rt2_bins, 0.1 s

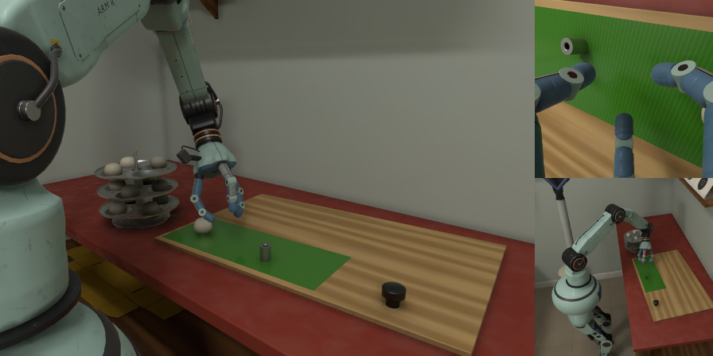R 445 197 82, -18 -52 -83, 26 79 -56, 54, tips 0 -35 147, 30 17 146, -30 18 147. Base. Camera -78 -383 362, 72 64 -26, 66 -75 -1

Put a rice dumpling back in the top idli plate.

0 128 136 129 143 123 128 158 128 128 128 128 128 128 128 128 128 128 128 128
